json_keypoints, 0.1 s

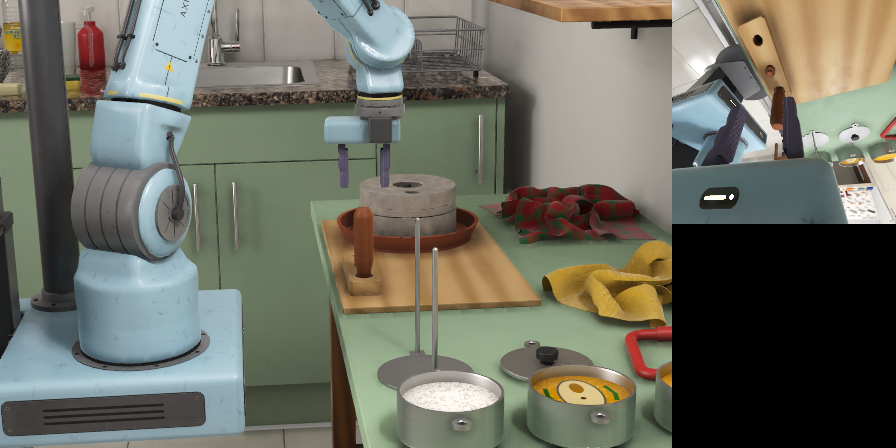R 387 235 938, 0 1 -100, 99 -12 0, 45. Camera 194 -1308 1285, 8 96 -26, 100 -9 -2
{"arm": {"points": [386.7, 234.2, 1057.6, 354.3, 238.8, 937.6, 418.9, 231.0, 937.5]}}

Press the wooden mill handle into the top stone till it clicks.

{"arm": {"points": [374.9, 201.4, 1056.6, 341.9, 202.2, 936.7, 406.9, 200.1, 936.4]}}
